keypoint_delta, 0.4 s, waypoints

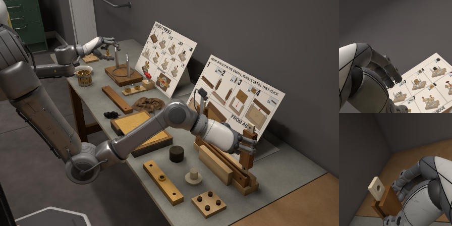R 232 580 767, 73 54 42, 50 0 -86, 34, tips 14 26 134, 26 75 136, 7 76 135, -11 46 60. L -266 574 1461, 78 55 31, -51 84 -20, 39, tips 14 -23 134, 26 -78 135, 6 -79 135, -11 -43 71. Base. Camera 791, 0 53 85, 100 0 0

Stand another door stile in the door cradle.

R501502501507500487492500512t504540484i497479494m499481493r500500500 L500500500498504499502496501t500500500i500500500m500500500r500501500 B500500500
